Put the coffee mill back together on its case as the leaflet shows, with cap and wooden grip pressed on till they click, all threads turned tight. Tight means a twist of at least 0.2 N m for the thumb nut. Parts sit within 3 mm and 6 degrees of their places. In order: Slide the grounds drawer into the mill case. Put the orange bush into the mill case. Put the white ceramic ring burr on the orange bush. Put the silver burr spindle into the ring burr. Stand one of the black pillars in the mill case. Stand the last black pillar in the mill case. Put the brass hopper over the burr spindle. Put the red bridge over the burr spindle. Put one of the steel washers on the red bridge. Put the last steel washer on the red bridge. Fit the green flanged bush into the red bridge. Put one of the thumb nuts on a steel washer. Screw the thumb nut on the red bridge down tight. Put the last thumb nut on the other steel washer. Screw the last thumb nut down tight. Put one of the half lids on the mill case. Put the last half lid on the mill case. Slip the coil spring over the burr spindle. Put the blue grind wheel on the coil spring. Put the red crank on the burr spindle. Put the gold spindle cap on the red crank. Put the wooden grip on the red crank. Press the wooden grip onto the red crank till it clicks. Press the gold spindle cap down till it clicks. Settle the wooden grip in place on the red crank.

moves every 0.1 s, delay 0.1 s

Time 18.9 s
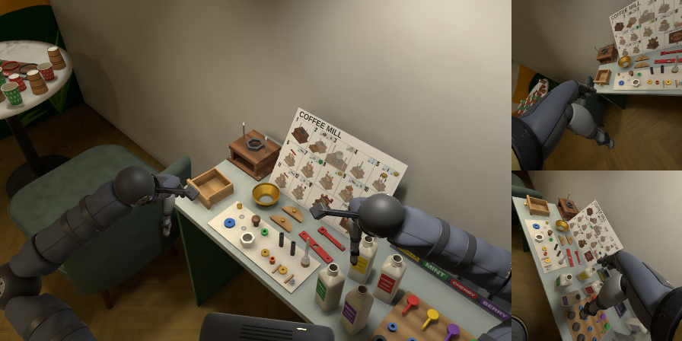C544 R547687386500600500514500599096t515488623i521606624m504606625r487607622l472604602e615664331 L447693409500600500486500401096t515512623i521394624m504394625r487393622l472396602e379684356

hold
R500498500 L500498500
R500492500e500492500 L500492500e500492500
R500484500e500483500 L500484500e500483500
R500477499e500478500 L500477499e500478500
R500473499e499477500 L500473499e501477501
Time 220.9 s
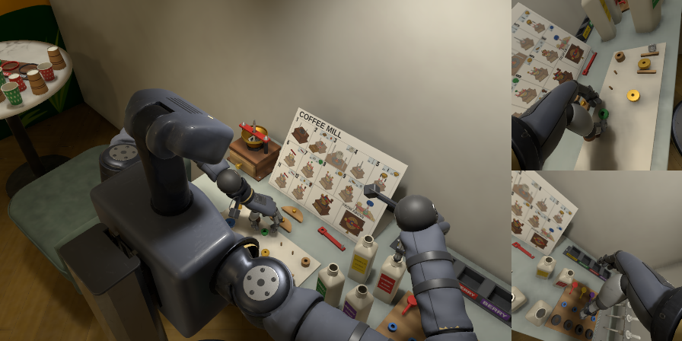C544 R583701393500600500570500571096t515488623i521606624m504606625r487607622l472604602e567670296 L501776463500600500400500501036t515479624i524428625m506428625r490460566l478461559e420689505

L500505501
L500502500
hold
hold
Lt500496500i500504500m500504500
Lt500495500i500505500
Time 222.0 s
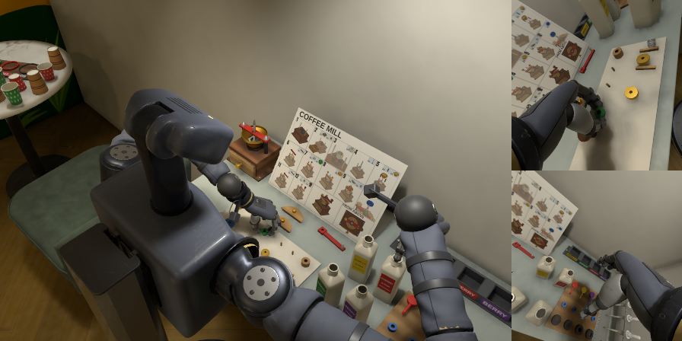C544 R583701393500600500570500571096t515488623i521606624m504606625r487607622l472604602e567670296 L501779463500600500400500501021t515472624i524436626m506436625r490460566l478461559e421690505

Lt500501500i500501500m500505500
Lt500498500i500502500m500501500
Lt501492498i499504499m500502499r500500498l500500499
Lt501486496i499506498m500503498r500500497l501500497
Lt501488497i499505498
Li499507498m500505498r500500497l501499497
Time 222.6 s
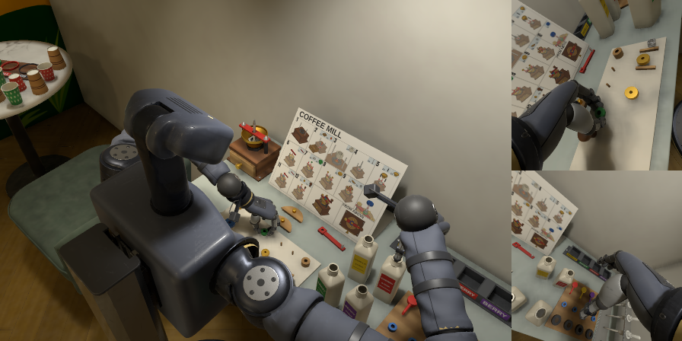C544 R583701393500600500570500571096t515488623i521606624m504606625r487607622l472604602e567670296 L501779463500600500400500501018t515471624i524438626m506439625r490460565l478461558e421690505

Lr500500497
Lt501489497r500500497l500500498
Lr500500497l500500498
Lt501488497l500500498
Li499507498m500506498r500499497l500499498
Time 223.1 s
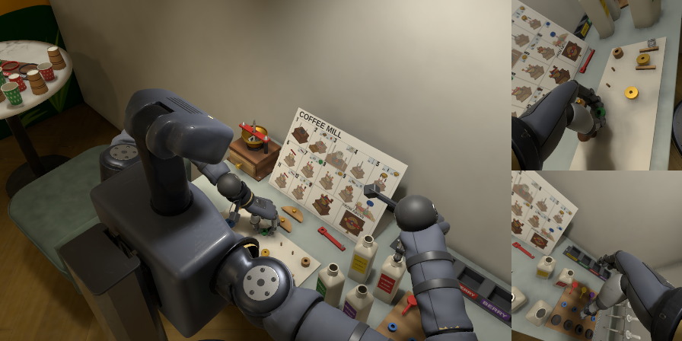C544 R583701393500600500570500571096t515488623i521606624m504606625r487607622l472604602e567670296 L501779463500600500400500501017t515470624i524438626m506439625r490460560l479460554e421690505

L500497500t501487497l500499498
L500494500i499508498r500499498
L499488500r500499498l500499498
L499483502
L499475510500498500500t501486496i498508497m499506497r499499499
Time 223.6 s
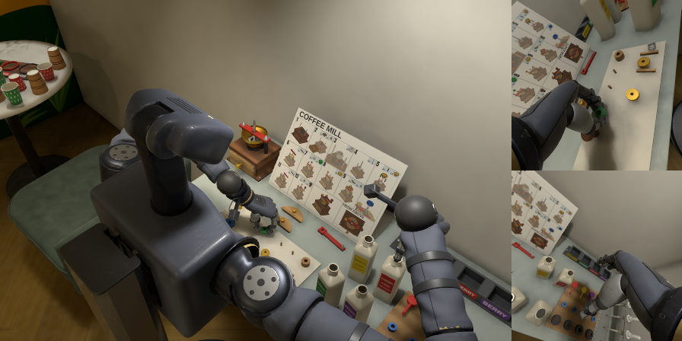C544 R583701393500600500570500571096t515488623i521606624m504606625r487607622l472604602e567670296 L501775463500600500400500501017t515470624i525439626m507439625r490459557l478458551e420688505

L498469519500495500500r499498499
L497467531500492500500
L497468540500490501500t502485496
L496470545500488501500e480470498
L497471547500488500500e477478497
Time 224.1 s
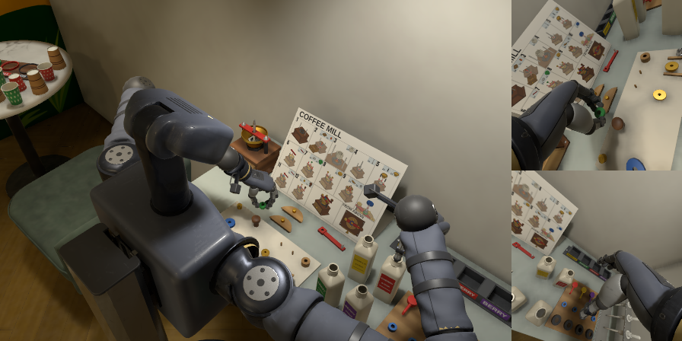C544 R583701393500600500570500571096t515488623i521606624m504606625r487607622l472604602e567670296 L500759478500600500401500488016t515470624i524439626m506439625r490457556l478458550e412676506

L497472547500488500500e475487496
L496473548500488500500
L496474548500488500500
L496474549500488500500
L496475549501487500500
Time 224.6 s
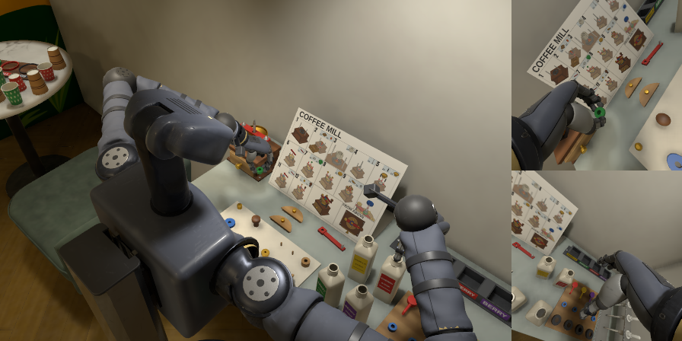C544 R583701393500600500570500571096t515488623i521606624m504606625r487607622l472604602e567671296 L498745503500600499406500466016t515470625i524439626m506439625r490457556l478458550e401667504

L496475549501487500500
L496476549500488500500
L496477549500488500500e502490499
L497478549501487501500
L497479548501488501500
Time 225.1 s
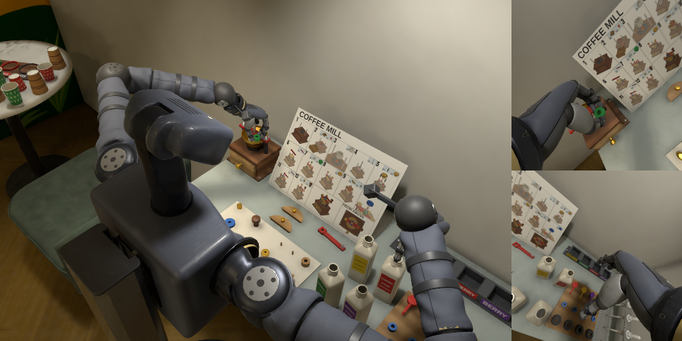C544 R583701393500600500570500571096t515488623i521606624m504606625r487607622l472604602e567671296 L495732530501600500416500445016t515470625i524439626m506439625r490457556l478458550e397663503

L497483544500489500500
L496488538500490500500
L497496530501492500500t500485495
L498503522501494500500
L499508512
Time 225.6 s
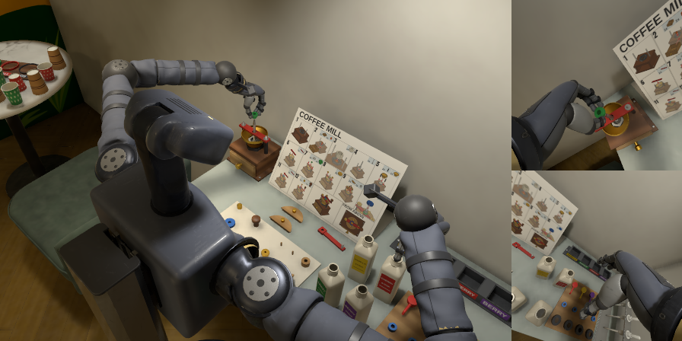C544 R583701393500600500570500571096t515488623i521606624m504606625r487607622l472604602e567671296 L493726550500600500428500431016t515470624i524439626m506439625r490457556l478458550e402661503

L500510504
L500507500
hold
hold
L500500500
hold
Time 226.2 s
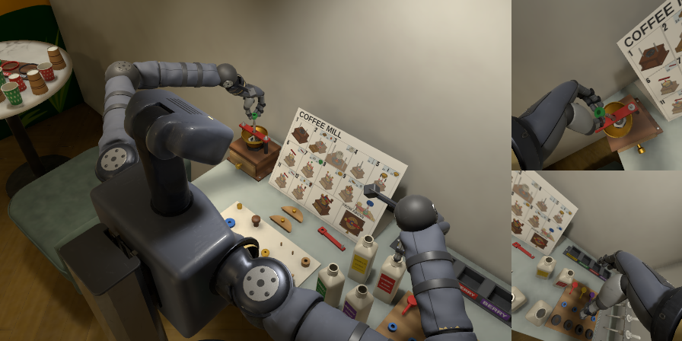C544 R583701393500600500570500571096t515488623i521606624m504606625r487607622l472604602e567671296 L493729552500600500429500430016t514470624i524439626m506439625r490457556l478458550e403662504

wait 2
L500501500
L500504500e501498500
L500508500500499499500t502486496i498509497e501499500
L500510500
L500510499
L500508499
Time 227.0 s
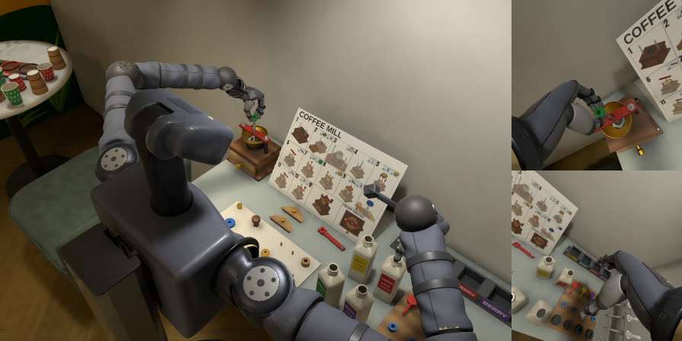C544 R583701393500600500570500571096t515488623i521606624m504606625r487607622l472604602e567671296 L493732552501600500429501429016t515470624i524439626m506439625r490457556l478458550e404662504

L500505500
hold
hold
hold
L500503500
L500507500
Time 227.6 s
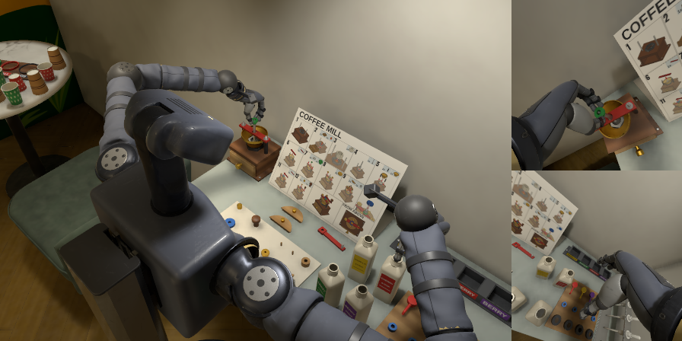C544 R583701393500600500570500571096t515488623i521606624m504606625r487607622l472604602e567671296 L493734552501600500429501429016t515470624i524439626m506439625r490457556l478458550e404663504

L500514500
L500519500
L500520500
L500517500
L500512500
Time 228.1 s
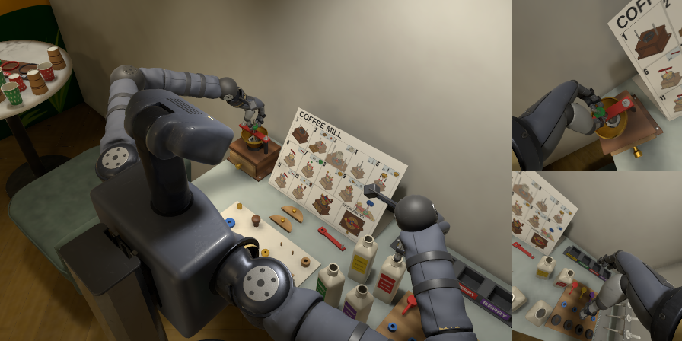C544 R583701393500600500570500571096t515488623i521606624m504606625r487607622l472604602e567671296 L493742552501600500429501429016t515470624i524439626m506439625r490457556l478458550e406666505

L499506500
L499505499
L499505500
hold
L499505500499500501500
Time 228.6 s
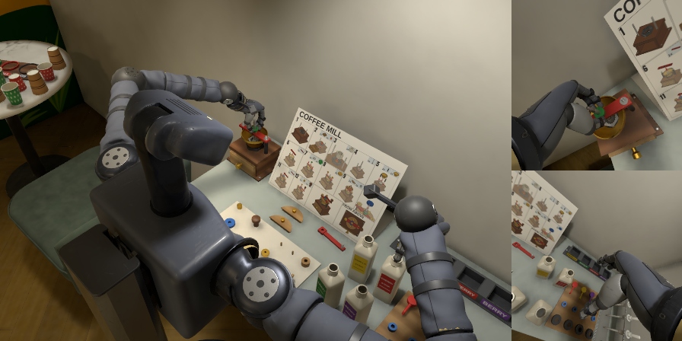C544 R583701393500600500570500571096t515488623i521606624m504606625r487607622l472604602e567671296 L494744552502600501429502429016t515470624i524439625m506439624r490457556l478458550e406667505

hold
hold
L499504500
L499503500
hold
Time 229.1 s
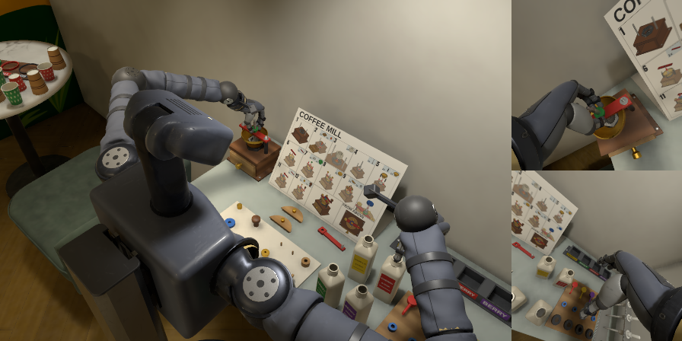C544 R583701393500600500570500571096t515488623i521606624m504606625r487607622l472604602e567671296 L494744552501600500429501429016t515470624i524439625m506439624r490457556l478458550e406667505

L500502501
hold
hold
L499502500
L498502499t502485496m501505499
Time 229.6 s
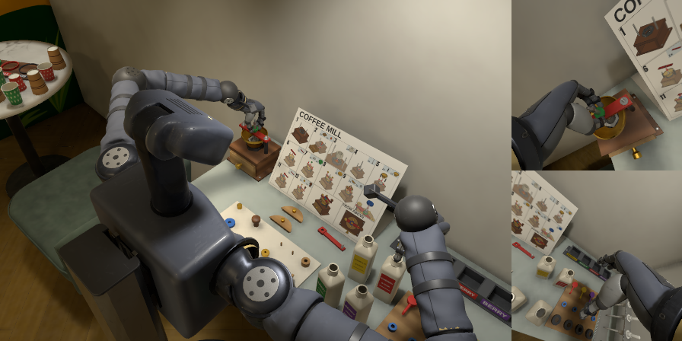C544 R583701393500600500570500571096t515488623i521606624m504606625r487607622l472604602e567671296 L494744552501600500429501429016t515470624i524439625m506439624r490457556l478458550e407667505

hold
L500502499
hold
L501503499
L501503500
